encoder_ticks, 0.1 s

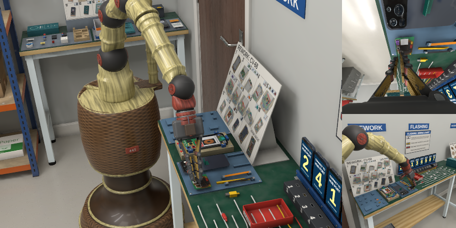R joints -7 20 32 73 -15 28 28, 799 62 858, 46 -6 -88, 17 99 2, 8. Torso joints 67. Base. Camera 2009 -394 1782, -84 27 -48, 34 94 -7
1968,2274,2417,2878,1880,2369,2372,8,67,0,0,2048

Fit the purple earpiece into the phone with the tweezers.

1967,2266,2414,2882,1882,2376,2370,8,67,0,0,2048
